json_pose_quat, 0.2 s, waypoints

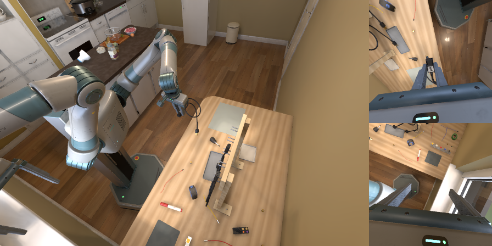R 178 -478 570, 21 -1 -98, -5 -100 0, 128. L 498 91 379, 10 21 -97, -91 41 0, 23. Base. Camera 656 -529 1072, -14 61 -78, 99 14 -7
{"right": {"position": [0.178, -0.478, 0.570], "rotation": [0.002, 0.994, -0.027, 0.103], "gripper": 0.128}, "left": {"position": [0.498, 0.091, 0.379], "rotation": [0.098, -0.542, 0.832, 0.063], "gripper": 0.023}, "base": [0.000, 0.000, 0.000]}

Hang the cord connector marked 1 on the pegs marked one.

{"right": {"rotation": [0.001, 0.994, -0.027, 0.103]}, "left": {"position": [0.510, 0.077, 0.431], "rotation": [0.042, -0.609, 0.791, 0.027], "gripper": 0.000}, "base": [0.000, 0.000, 0.001]}
